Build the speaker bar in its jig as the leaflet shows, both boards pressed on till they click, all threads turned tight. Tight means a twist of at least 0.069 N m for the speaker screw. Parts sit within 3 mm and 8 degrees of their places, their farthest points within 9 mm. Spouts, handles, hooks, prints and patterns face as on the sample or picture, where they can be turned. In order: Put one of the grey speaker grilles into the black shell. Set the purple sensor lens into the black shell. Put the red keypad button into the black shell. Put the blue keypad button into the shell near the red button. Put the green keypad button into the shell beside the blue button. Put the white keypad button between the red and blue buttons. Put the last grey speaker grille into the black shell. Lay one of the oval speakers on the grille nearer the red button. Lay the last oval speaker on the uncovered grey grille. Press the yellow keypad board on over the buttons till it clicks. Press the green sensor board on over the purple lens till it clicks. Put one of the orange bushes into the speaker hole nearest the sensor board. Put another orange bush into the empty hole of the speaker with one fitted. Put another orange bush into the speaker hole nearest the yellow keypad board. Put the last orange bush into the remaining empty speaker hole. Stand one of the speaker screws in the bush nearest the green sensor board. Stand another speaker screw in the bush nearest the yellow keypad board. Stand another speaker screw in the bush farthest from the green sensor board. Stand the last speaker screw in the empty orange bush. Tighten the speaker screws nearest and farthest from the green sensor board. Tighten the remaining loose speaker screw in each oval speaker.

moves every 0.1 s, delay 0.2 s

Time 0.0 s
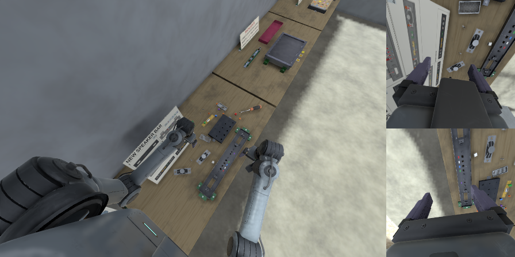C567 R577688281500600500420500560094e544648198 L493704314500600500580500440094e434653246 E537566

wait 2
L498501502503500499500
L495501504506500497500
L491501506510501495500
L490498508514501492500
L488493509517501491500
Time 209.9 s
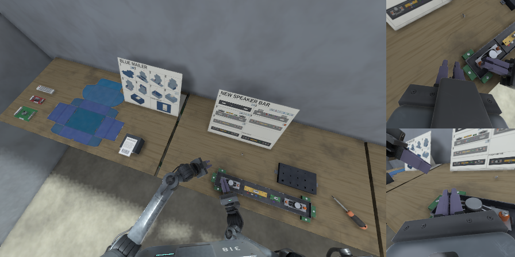C568 R544724257480510597598500520008e579645182 L523713278561574529542500409016e439650193 E496568

hold
hold
hold
hold
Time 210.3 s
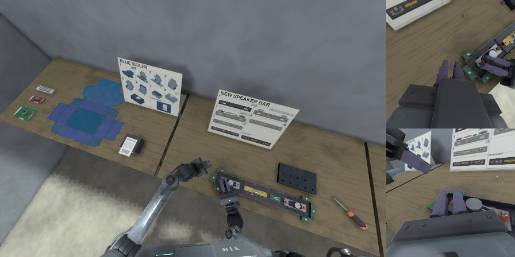C568 R544724257480510598598500520015e579645182 L523713278561574529542500409016e439650193 E496568

hold
hold
R500498500
R500496500
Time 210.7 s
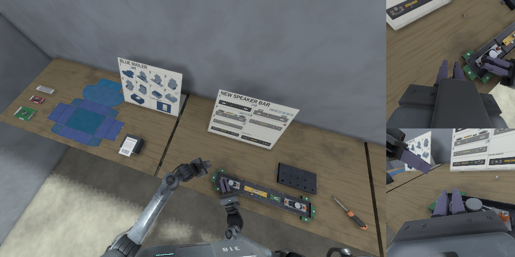C568 R544724257480510598598500520014e579645182 L523713278561574529542500409016e439650193 E496568

R499493500499500500500
R496489499498500499500
R491488498494500498500
R487490496491500498500
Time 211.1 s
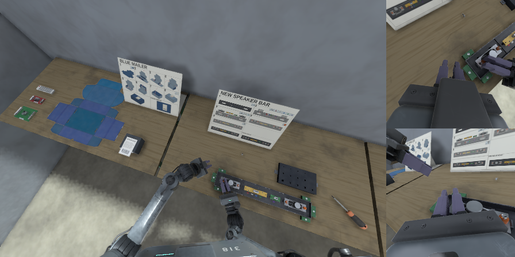C568 R543721257480511597598500520014e582644182 L523713278561574529542500409016e439650193 E496568

R487492497492500499500
R490495498495500499500
R495498499
R499499499499499500500
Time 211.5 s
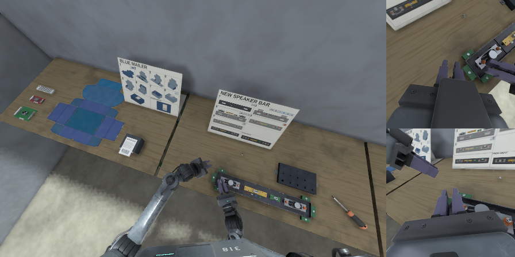C568 R538717256481522596598500520014e592640180 L523713278561574529542500409016e439650193 E496568

hold
R500500500500500500500
hold
hold
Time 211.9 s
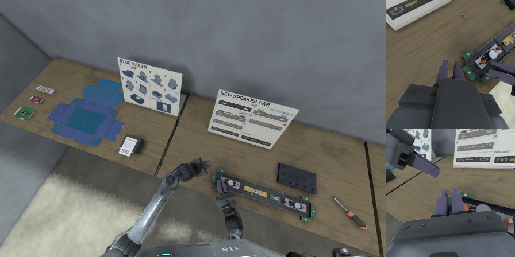C568 R538717255480524595598500521014e593639180 L524713278561574529542500409016e439650193 E496568

R502500500496497499512 L492496501499497500500
R503501501491493498500 L482492502499492501500
R504502501484488495500 L467486503499486502500
R503503500479483492500 L454481505498481503500e489495469
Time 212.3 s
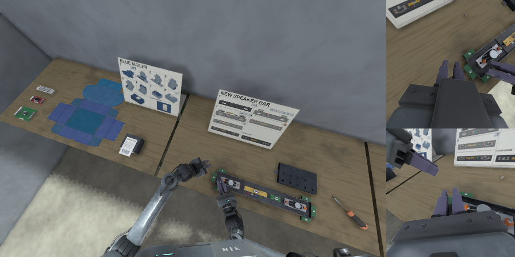C568 R538717255478528593597500523014e595639181 L521712279559575530546500411016e438650192 E496568

R503503499476479490500 L446478506497478504500
R504503499475478488500 L444476506497477504500
R504503499476478485500 L444476507497477503500
R504503499477478483500 L448479506497478502500
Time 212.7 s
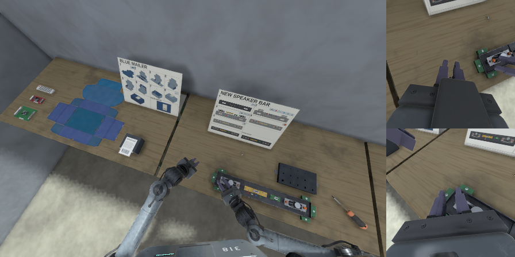C568 R542720260461559571587500549026e620630198 L503705285544579543570500428016e437650185 E496568

R505503499479479482500 L462484504498484502500
R505503499481479481500 L476490503498490502500
R504503499482480479500e494503539 L488496502499495501500
R504503501484481478500e485510547 L496499501
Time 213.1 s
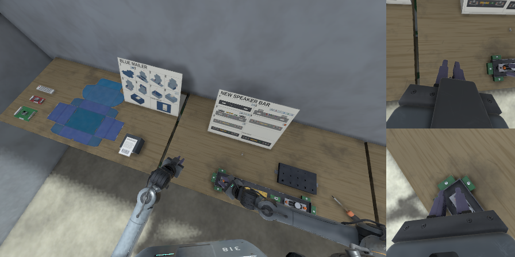C568 R541720254463586534568500574026e629618208 L481695283529581550586500449016e429645172 E496568

R504502501487481479500e476517546
R505503501489482479500
R503504501492487484500
R500505502496493490500
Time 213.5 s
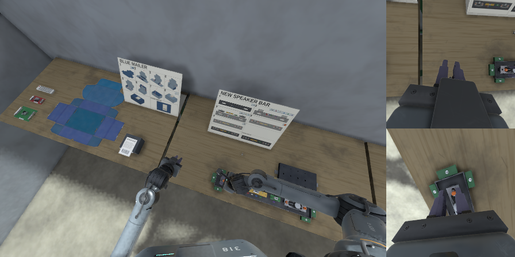C568 R546722259487599507542499591026e627623232 L482696288527582551588500453016e432647176 E496568

R500505500498497495500
hold
R500501499499500500500
hold
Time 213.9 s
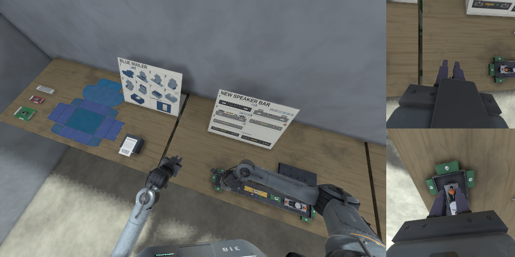C568 R546724260500600501533499594026e617630239 L482696287527582551588500453016e432647176 E496568

hold
R500507501500501500500
R500513502
R501514501500501500500
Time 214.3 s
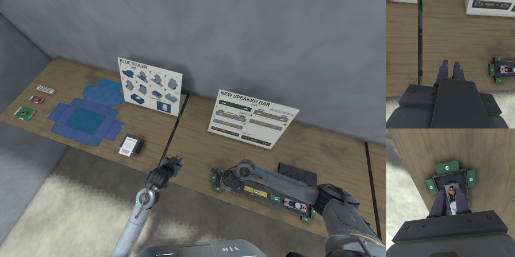C568 R547724260500600500533500594026e617630239 L482696287527582551588500453016e432647176 E496568

R501512501
R500510500
R499507499
R500504500
